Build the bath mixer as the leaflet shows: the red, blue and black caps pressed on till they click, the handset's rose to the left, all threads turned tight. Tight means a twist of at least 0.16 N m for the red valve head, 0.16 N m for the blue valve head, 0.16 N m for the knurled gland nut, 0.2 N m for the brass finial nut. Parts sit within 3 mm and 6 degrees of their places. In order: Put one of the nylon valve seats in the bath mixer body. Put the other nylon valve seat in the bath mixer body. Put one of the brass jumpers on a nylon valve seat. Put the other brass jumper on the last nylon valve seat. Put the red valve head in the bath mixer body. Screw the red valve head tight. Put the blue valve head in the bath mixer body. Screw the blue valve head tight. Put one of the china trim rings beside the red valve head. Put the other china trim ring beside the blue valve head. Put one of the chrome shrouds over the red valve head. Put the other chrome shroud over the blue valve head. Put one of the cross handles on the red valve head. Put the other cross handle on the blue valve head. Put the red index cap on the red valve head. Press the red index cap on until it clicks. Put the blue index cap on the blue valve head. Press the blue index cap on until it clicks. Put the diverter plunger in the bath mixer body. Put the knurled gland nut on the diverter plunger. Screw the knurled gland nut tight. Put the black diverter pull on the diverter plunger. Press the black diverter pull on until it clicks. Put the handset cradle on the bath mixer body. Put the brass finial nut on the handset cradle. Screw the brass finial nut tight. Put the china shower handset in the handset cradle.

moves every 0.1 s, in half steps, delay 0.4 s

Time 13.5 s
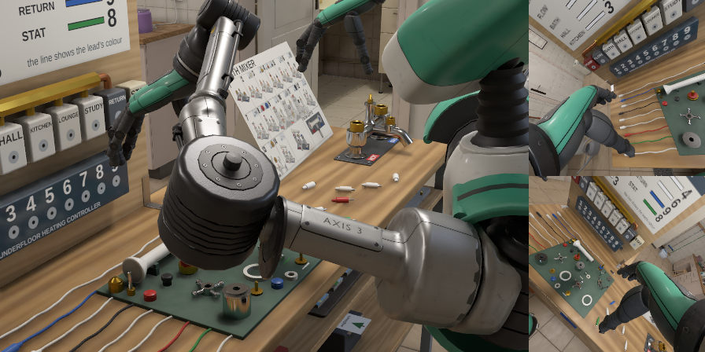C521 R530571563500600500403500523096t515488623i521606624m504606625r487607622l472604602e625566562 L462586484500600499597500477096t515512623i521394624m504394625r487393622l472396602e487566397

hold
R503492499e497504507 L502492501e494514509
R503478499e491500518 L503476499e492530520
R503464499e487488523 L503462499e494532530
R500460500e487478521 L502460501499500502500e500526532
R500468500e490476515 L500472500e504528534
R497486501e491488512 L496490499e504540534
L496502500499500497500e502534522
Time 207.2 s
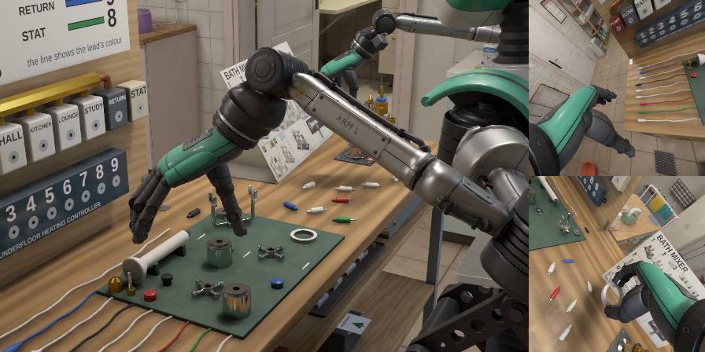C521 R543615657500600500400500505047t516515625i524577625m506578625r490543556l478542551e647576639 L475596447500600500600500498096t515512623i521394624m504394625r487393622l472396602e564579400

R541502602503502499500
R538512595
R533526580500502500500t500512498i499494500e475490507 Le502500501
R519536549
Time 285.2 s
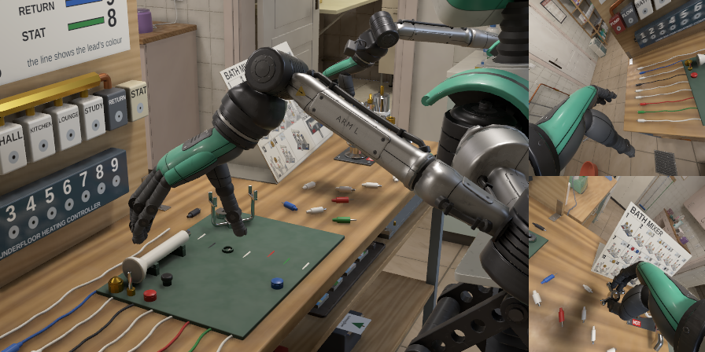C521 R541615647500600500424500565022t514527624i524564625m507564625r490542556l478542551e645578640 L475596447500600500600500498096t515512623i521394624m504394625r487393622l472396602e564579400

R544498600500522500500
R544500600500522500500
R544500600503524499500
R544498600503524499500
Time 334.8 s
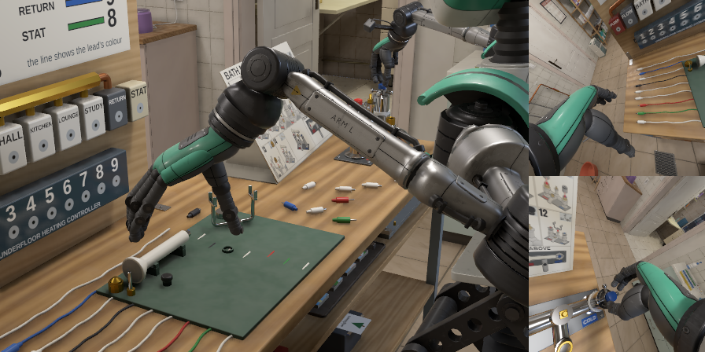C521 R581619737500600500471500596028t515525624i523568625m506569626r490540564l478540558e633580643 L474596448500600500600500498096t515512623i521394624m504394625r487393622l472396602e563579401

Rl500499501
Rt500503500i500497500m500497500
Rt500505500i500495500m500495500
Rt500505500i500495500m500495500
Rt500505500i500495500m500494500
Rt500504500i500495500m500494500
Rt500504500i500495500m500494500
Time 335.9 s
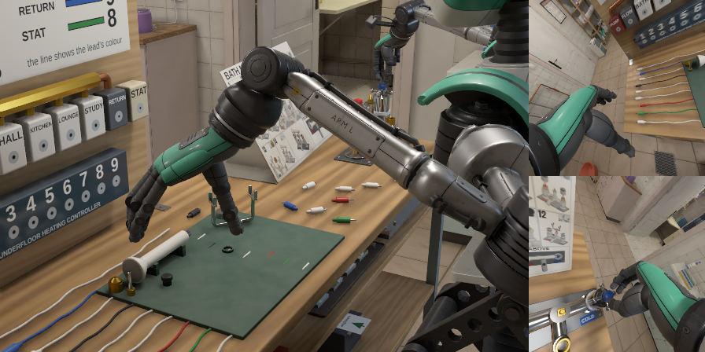C521 R582618737500600500471500596012t515532624i523561626m506559626r490540566l479539560e634580643 L474596448500600500600500498096t515512623i521394624m504394625r487393622l472396602e563579401

R502500501t500505500i500495500
R502506501i500498500
R500510500t500509497i499494498m500495498r500500499l500500499
R500512500t501516494i498491496m500492496r500500497l501500498
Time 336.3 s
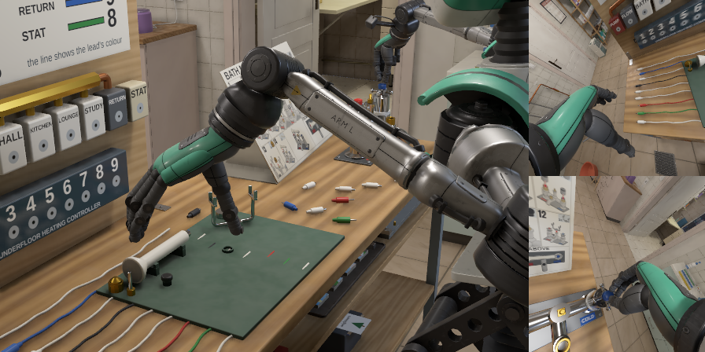C521 R582618737500600500471500596000t515539625i524553626m506551626r490540566l479539560e634580643 L474596448500600500600500498096t515512623i521394624m504394625r487393622l472396602e563579401

R500514500t502517493m500492495l501501497
R500518500t501513495i499496498m499496497r500500497
R502520501r500500497l500500497
R500520500t502519493i498494497m499493496l500500498
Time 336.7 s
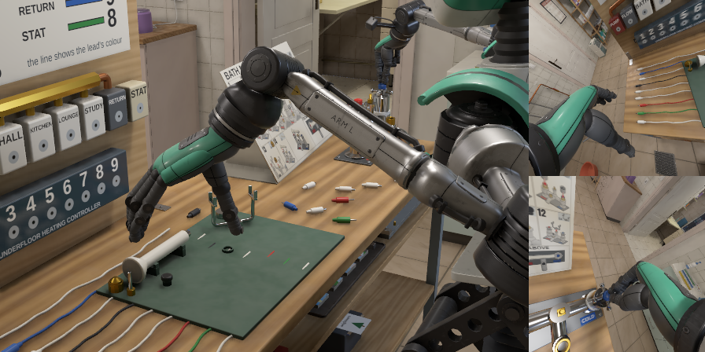C521 R582619737500600500471500596000t515541624i523548625m506549625r490540565l479539559e634580643 L474596448500600500600500498096t515512623i521394624m504394625r487393622l472396602e563579401

Rt503524490i497491496m499491495r500501498l500501498
Rt503521491i497493496m499492496r500501498
Rt502514495i498496498m500496498r500501499
Rt503516494i499497499m502496498
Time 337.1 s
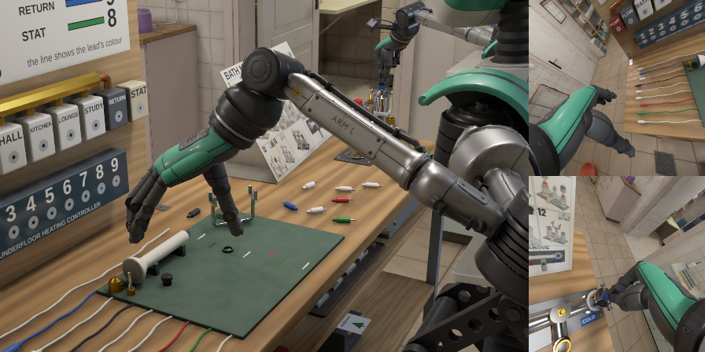C521 R582619737499600501471499596000t515542624i524548625m506549624r490540561l479539555e634580643 L474596448500600500600500498096t515512623i521394624m504394625r487393622l472396602e563579401

R501514503t502508497i500503501m501501499r500500501l500500501
R499506504t501492499i501512501m501513500r500500504l501498503
R495500502t500481500i501521501m500515500r500499504l500498503
R495494502t500481501i502519500m500518502r500500504l500500502
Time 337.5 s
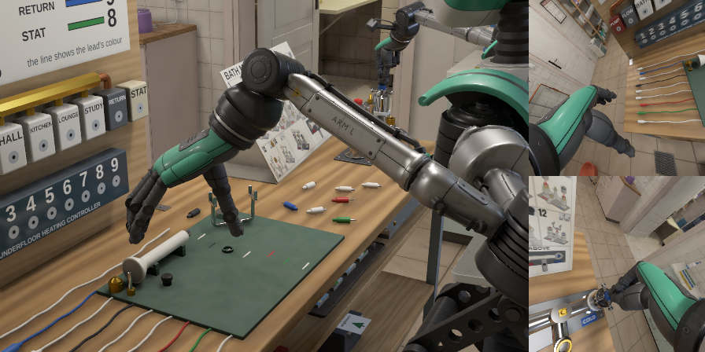C521 R581619737499600501471499596000t514543624i523548625m506548624r490541560l479541554e634580643 L474596448500600500600500498096t515512623i521394624m504394625r487393622l472396602e563579401

Ri500514499r500500502l500500502
Ri499504499r500500502
R499504497m500502500l500500502
R498514499
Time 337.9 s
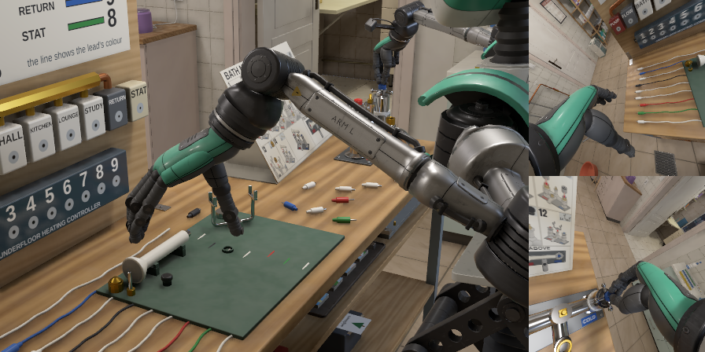C521 R581619737500600500471500596022t515528624i525566626m506564625r490540564l478539557e633580643 L474596449500600500600500498096t515512623i521394624m504394625r487393622l472396602e563579401

R497520501
R499518502
R500512500
hold
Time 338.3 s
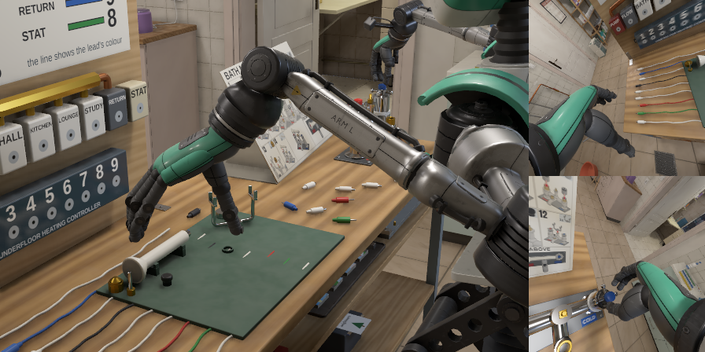C521 R580620737500600500471500596032t515523625i524570625m506570626r490540566l478539559e633580643 L474596448500600500600500498096t515512623i521394624m504394625r487393622l472396602e563579401

hold
R500498500
Rt500504500i500498501m500497500
Rt500506500i500496501m500494500
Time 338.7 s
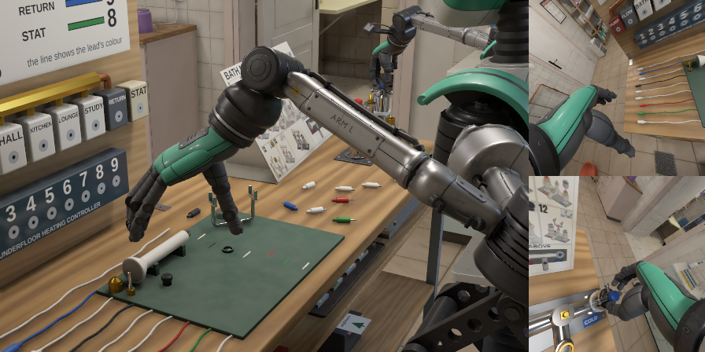C521 R580623737500600500471500596032t515523625i524570625m506570626r490540566l478539560e633581643 L474596448500600500600500498096t515512623i521394624m504394625r487393622l472396602e563579401

Rt500506500i500495500
Rt500505500i500493500m500494500
Rt500500499i500493500m500494500
Rt500499500i500494500m500494500
Ri500493499m500499499
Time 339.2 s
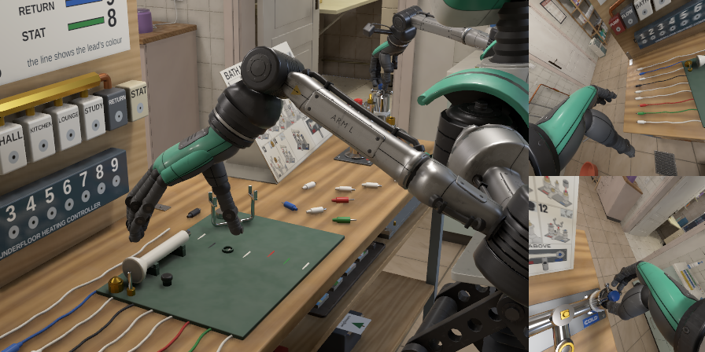C521 R580622737500600500471500596023t515528625i524567626m506565626r490540566l478539560e633581643 L474596448500600500600500498096t515512623i521394624m504394625r487393622l472396602e563579401

Ri500493499
Ri500494500
Rt500506499i499498499m500496499
Rt501511497i499497498m500494498r500500497l501500498
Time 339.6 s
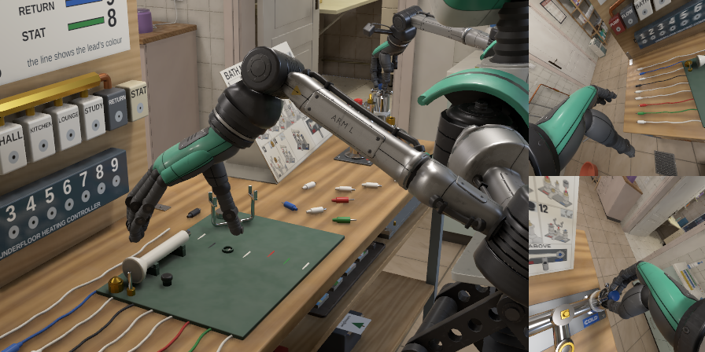C521 R580622737500600500471500596017t515527625i524558626m506561626r490540566l478539560e633581643 L474596448500600500600500498096t515512623i521394624m504394625r487393622l472396602e563579401

hold
R500498500t501511497i499495498m500494498r500500497l501501497
R500494500t501513497i499494498m500493497r500500497
R500490500m500492497r500500497l501500498
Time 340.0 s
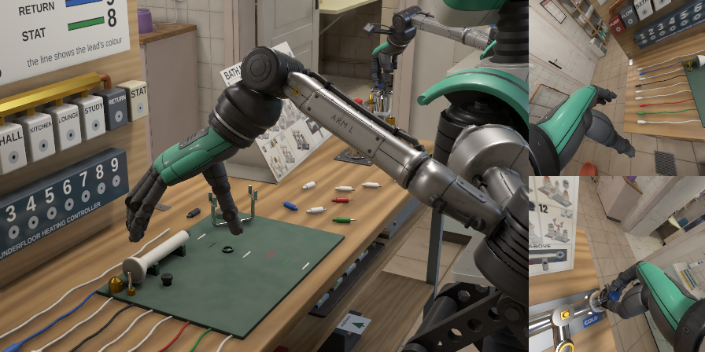C521 R580623737500600500471500596015t515528625i524556626m506561625r490540566l478539560e633581643 L474596448500600500600500498096t515512623i521394624m504394625r487393622l472396602e563579401

R500490500t501514496r500500497l500500498
Rt501517495i498493497m499491496r500500497l500500498
Rt501519494i498493497m499490495l500500498
Rt501520494i498493497m499489495r500501498l500501498
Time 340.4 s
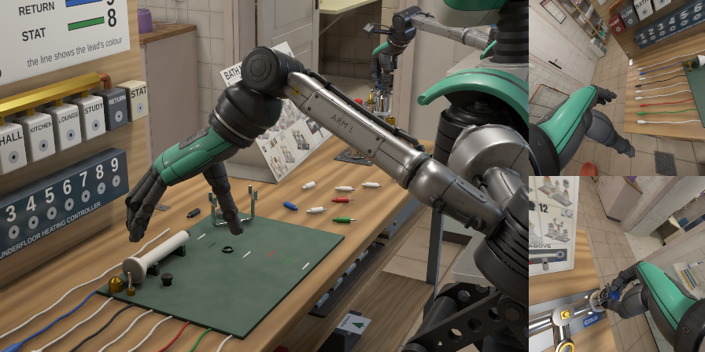C521 R580622737500600500471500596013t516529624i524556625m507560625r490540561l479540556e633581643 L474596448500600500600500498096t515512623i521394624m504394625r487393622l472396602e563579401

Rt500514495i499495498m499492496l500500499
Rt500505499i500498500m500497499r500500501
Rt500499500i500501500m500501500l500499501
Rt500498500i500502500m501502500l500500501
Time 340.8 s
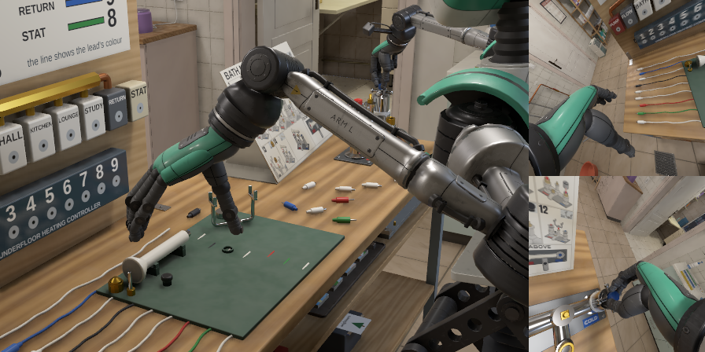C521 R580622737500600500471500596012t516530624i524555625m506560625r490540559l479540554e633581643 L474596448500600500600500498096t515512623i521394624m504394625r487393622l472396602e563579401

Rt500498500i500503500m500502500
Rt500498500i500503500m500503500
Rt500495500i500507500m500506500r500500501l501500501
Rt499494500i500512500m500508500r500500503l500500502
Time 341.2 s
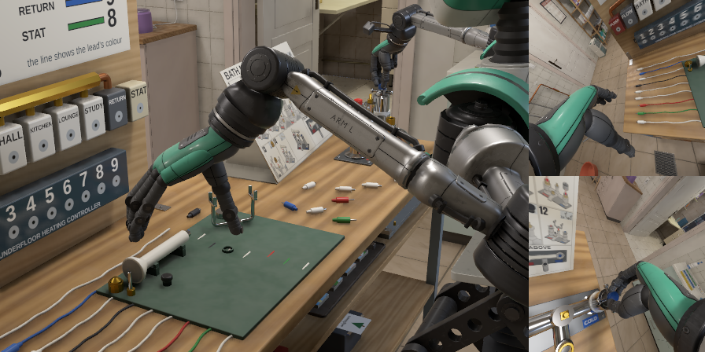C521 R580621737500600500471500596015t516528625i524556625m506561626r491540559l478540554e633581643 L474596448500600500600500498096t515512623i521394624m504394625r487393622l472396602e563579401

Rt499497500r500500504l500500503
Rr500500504l500500503
Rr499500503
Rl500500502
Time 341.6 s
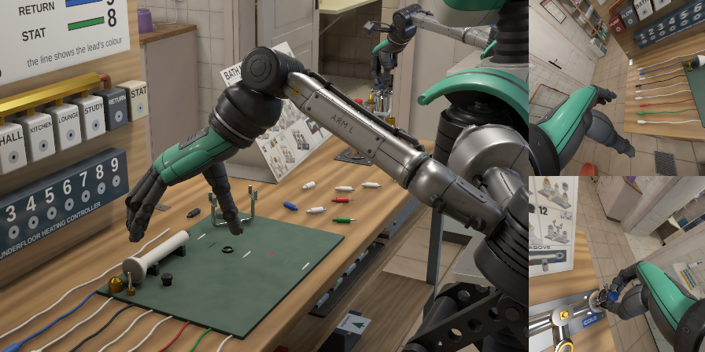C521 R580621737500600500471500596027t516523625i524564625m506568626r491540561l479540555e633581643 L474596448500600500600500498096t515512623i521394624m504394625r487393622l472396602e563579401

R500496500r500500502
R500486500
R500474500l501499501
R500464500
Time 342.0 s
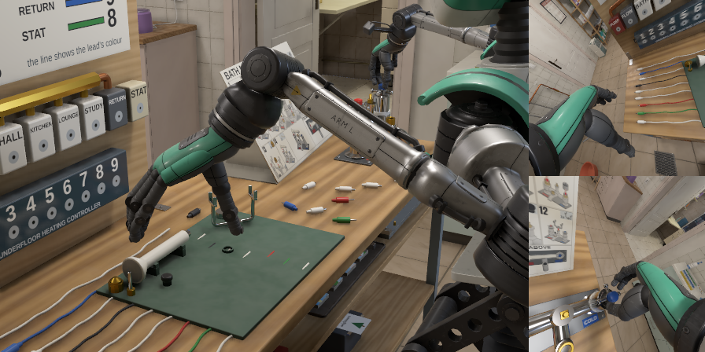C521 R580621737500600500471500596032t515523625i524570625m506571626r490540565l478540558e633581643 L474596448500600500600500498096t515512623i521394624m504394625r487393622l472396602e563579401

R500462500
R501476498
hold
hold
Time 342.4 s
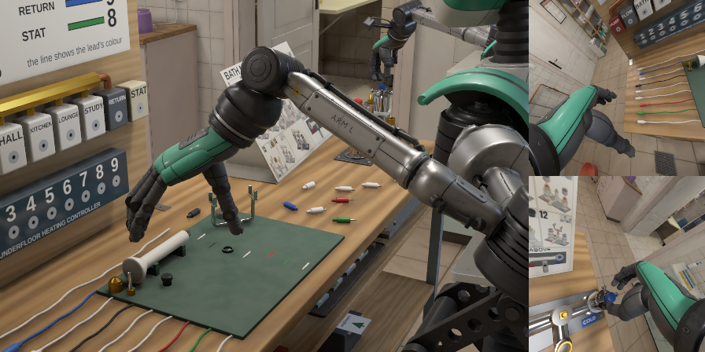C521 R580616737500600500471500596032t515523625i524570625m506571626r490540566l479539560e632580643 L474596448500600500600500498096t515512623i521394624m504394625r487393622l472396602e563579401

hold
hold
hold
hold
R502500501
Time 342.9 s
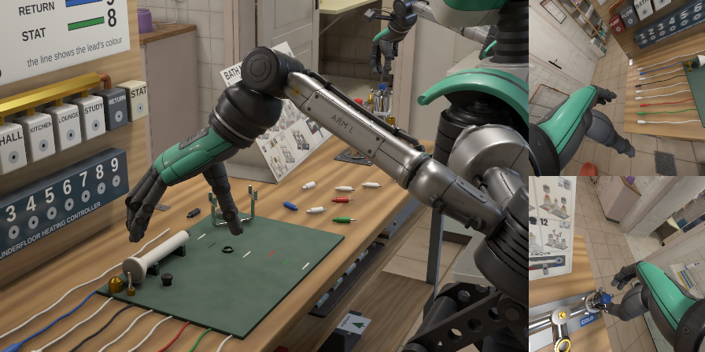C521 R580614737500600500471500596032t515523625i524570625m506571626r490540566l479539560e632579643 L474596448500600500600500498096t515512623i521394624m504394625r487393622l472396602e563579401

hold
R500500500
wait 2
B500506500
B499518500
B498530500
B498539500
B498546500
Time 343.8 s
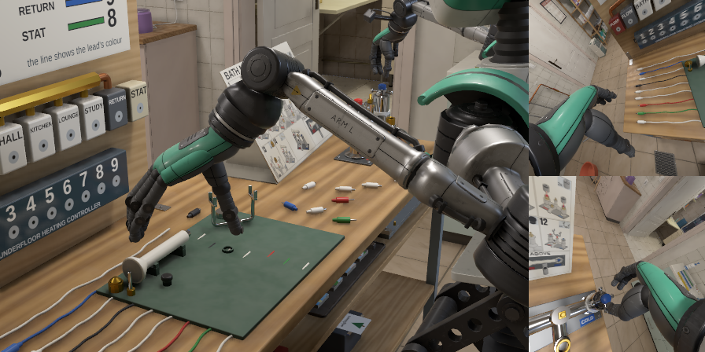C521 R580614737500600500471500596032t515523625i524570625m506571626r490540566l479539560e631579643 L474595448500600500600500498096t515512623i521394624m504394625r487393622l472396602e562579400

B498550500
B497549500
B497545500
B498537500
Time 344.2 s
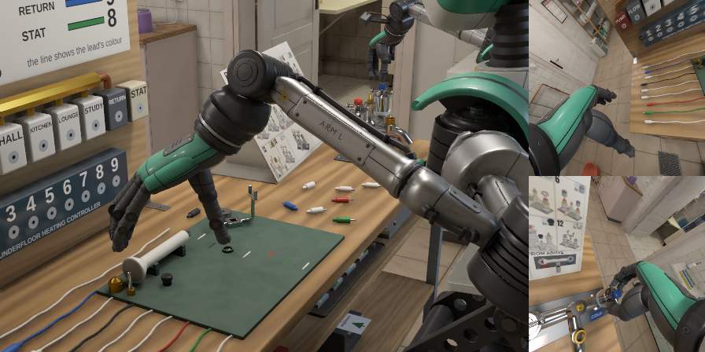C521 R574614725500600500471500596032t515523625i524570625m506571626r490540566l479539560e624579628 L468596436500600500600500498096t515512623i521394624m504394625r487393622l472396602e555579386

B499527499
B499516500
hold
hold
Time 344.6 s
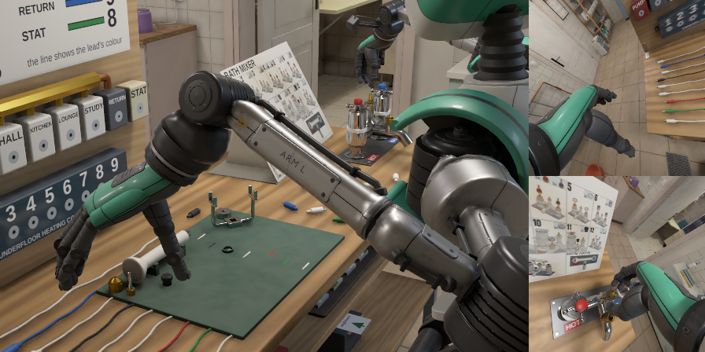C521 R564613704500600500471500596032t515523625i524570625m506571626r490540566l479539560e616579611 L458596415500600500600500498096t515512623i521394624m504394625r487393622l472396602e547579369

hold
hold
hold
Ri500501501
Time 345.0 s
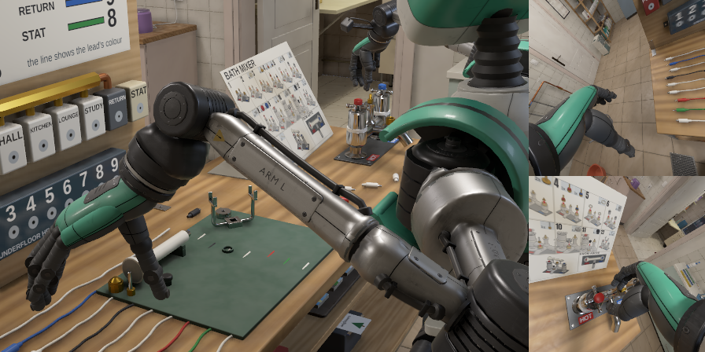C521 R562614701500600500471500596032t515523625i524570625m506571626r490540566l479539560e614579607 L456596412500600500600500498096t515512623i521394624m504394625r487393622l472396602e545579365

Rt500497501i499506502m500496497
Rt500486502i497517503m499483486
Rt500474500i496527500m499476470
Rt500471498i495527497m500480457
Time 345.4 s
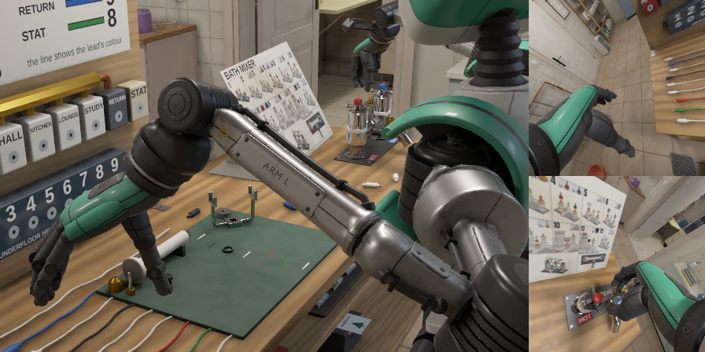C521 R562613701500600500471500596032t515523625i524570625m506571626r490540566l479539560e614579607 L456596412500600500600500498096t515512623i521394624m504394625r487393622l472396602e545579365

Rt500479497i494517496m501490469
Rm501498485
Rm500500494
Rm500501496
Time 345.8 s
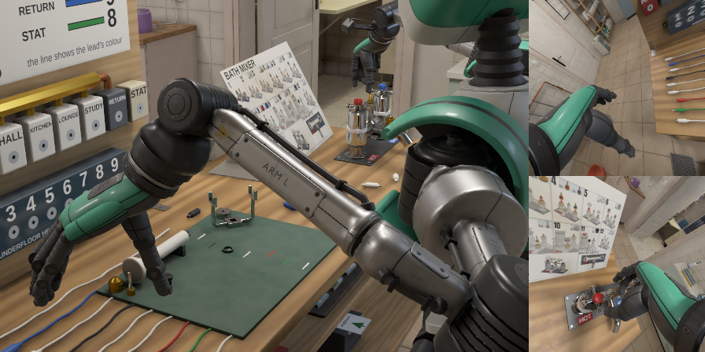C521 R562614701500600500471500596053t515503626i521594627m505548601r490540566l479539560e614579607 L456596413500600500600500498096t515512623i521394624m504394625r487393622l472396602e545579365

R499500497t500507502i499498501
R490500483500496500500t500513501i499492501
R477500465500490500500t500515500i499488501
R463498442500484500500t500511496i500490500
